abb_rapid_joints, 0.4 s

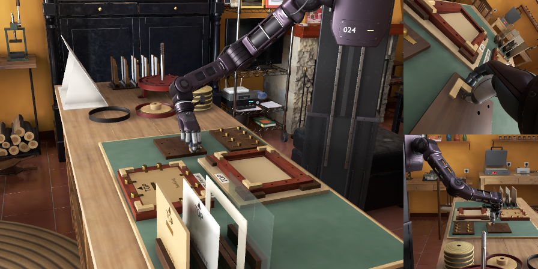R joints -12 44 24 63 84 -67 -83, 313 -482 35, 0 0 -100, 82 57 0, 23, tips 12 21 105, 20 57 106, 6 57 105, -8 34 56, -18 33 50. Torso joints 852. Base. Camera 1566 -136 568, -91 -23 -35, -25 97 2
MoveAbsJ [-11.5,43.6,23.7,63.2,83.9,-67.3,-83.3], vmax, fine, tool0;
g_MoveTo 23.4;
Set_thumb [12.2,21.2,104.8];
Set_index [19.8,57.2,105.7];
Set_middle [5.7,57.2,105.5];
Set_ring [-8.1,33.9,55.6];
Set_little [-17.7,32.7,49.8];
Set_torso [852.3];
Set_base [0.0,0.0,0.0];

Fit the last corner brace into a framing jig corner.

MoveAbsJ [-11.1,43.4,23.4,62.4,83.8,-67.2,-83.8], vmax, fine, tool0;
g_MoveTo 5.6;
Set_thumb [12.2,30.6,105.0];
Set_index [20.1,46.8,105.3];
Set_middle [5.7,47.0,105.6];
Set_ring [-8.2,34.0,55.0];
Set_little [-17.5,32.6,49.8];
Set_base [0.1,0.0,0.0];
